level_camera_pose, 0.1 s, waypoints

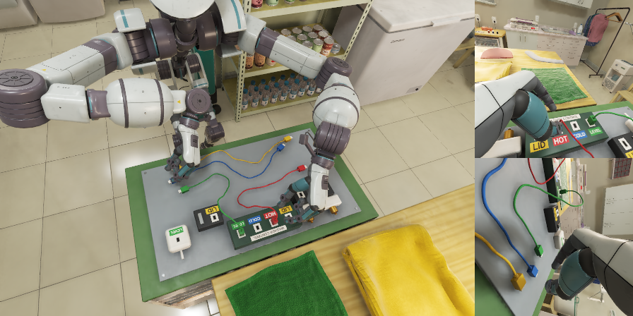R -182 768 417, -65 68 -34, 46 0 -89, 14, tips 21 34 153, 23 82 155, 9 54 93. L 185 720 269, -61 77 -22, -33 1 95, 13, tips 22 -34 153, 23 -82 155, 9 -55 91. Base. Camera 840, 4 85 53, 100 -5 0
R454692354435568466546500411014t500500500i500500500m500500500 L546680317439577478467501595013t500500500i500500500m500500500 B500500500

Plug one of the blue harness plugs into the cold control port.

R455693355436569466546500411015t500499500m500500499 L545685317437573473465504594013t500499499i501500500m500500502 B501500500
